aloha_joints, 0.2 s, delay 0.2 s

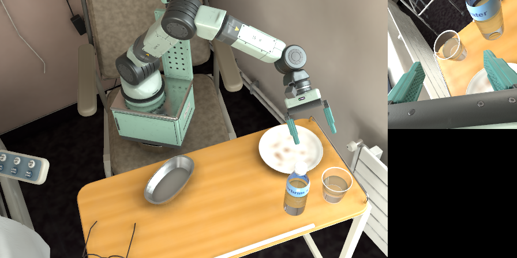R joints -64 34 26 86 -77 50 -56, 222 592 170, 65 45 -62, 25 -89 -38, 94. Camera 1100 561 1196, -61 -23 -76, -27 96 -7
[-1.122, 0.589, 0.450, 1.509, -1.346, 0.868, -0.978, 1.00]

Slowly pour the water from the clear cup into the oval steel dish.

[-1.182, 0.723, 0.382, 1.424, -1.554, 0.860, -1.296, 1.00]
